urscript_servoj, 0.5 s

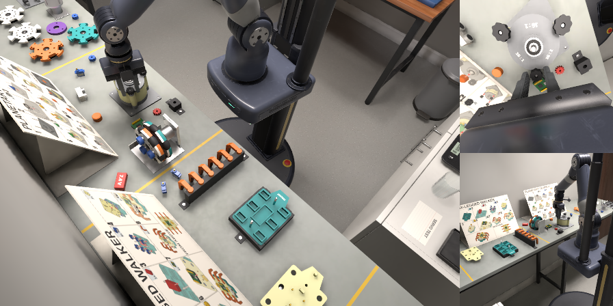R joints 11 29 99 0 51 90, 450 -74 957, 0 -1 -100, -98 18 0, 32. Torso joints 528. Base. Camera 627 627 1669, -35 -41 -84, -81 58 6
servoj([0.1855, 0.5129, 1.7350, -0.0070, 0.8909, 1.5691])
rq_move(182)
set_torso([0.528])
set_base([0.000, 0.000, 0.0000])

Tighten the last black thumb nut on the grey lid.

servoj([0.1850, 0.5118, 1.7335, -0.0047, 0.8955, 0.5349])
set_base([0.000, 0.000, -0.0001])
